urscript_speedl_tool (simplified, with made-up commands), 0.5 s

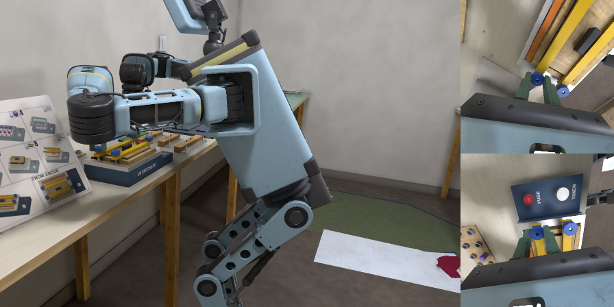R -320 341 1277, 0 100 1, 97 0 -24, 26. L -382 340 1095, 0 100 0, 100 0 -4, 24. Base. Camera 1250, 2 29 96, 100 -6 0

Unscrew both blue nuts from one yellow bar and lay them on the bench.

right: speedl(in_tool([0.000, 0.000, 0.000, -0.01, 0.00, 1.46]), a=5)
right: rq_move(172)
left: speedl(in_tool([0.000, 0.000, 0.000, 0.00, 0.00, 1.47]), a=5)
left: rq_move(171)
set_base([0.000, 0.000, 0.000])
